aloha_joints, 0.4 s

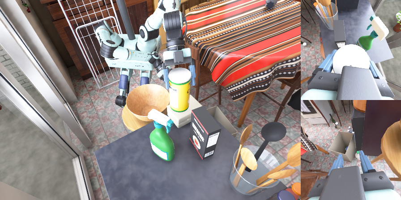R joints -33 85 39 107 -152 61 107, 122 372 680, 39 69 -61, 87 -50 -1, 52. L joints 48 19 45 62 -39 51 12, 494 481 1032, 60 23 -77, 36 -93 0, 84. Torso joints 226. Camera 974 568 1479, -62 -28 -73, -29 95 -12
[0.840, 0.332, 0.785, 1.086, -0.681, 0.889, 0.202, 0.89, -0.581, 1.484, 0.677, 1.867, -2.657, 1.064, 1.866, 0.55, 0.226]

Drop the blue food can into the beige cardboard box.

[1.048, 0.400, 0.852, 0.867, -0.511, 0.990, -0.103, 0.78, -0.581, 1.485, 0.677, 1.866, -2.657, 1.064, 1.866, 0.55, 0.227]
